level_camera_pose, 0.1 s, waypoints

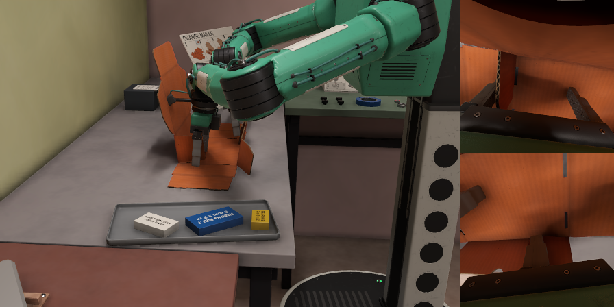R 23 427 1445, 15 97 -20, 11 19 98, 0. L -76 449 1312, -9 100 1, 12 0 99, 108. Base. Camera 465, 0 32 95, 100 -1 0
R506607611515597480511519598000 L481612578491600501512500599108 B500500500

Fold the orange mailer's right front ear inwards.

R501607615516597480511519598000 L482616578492600501514500599108
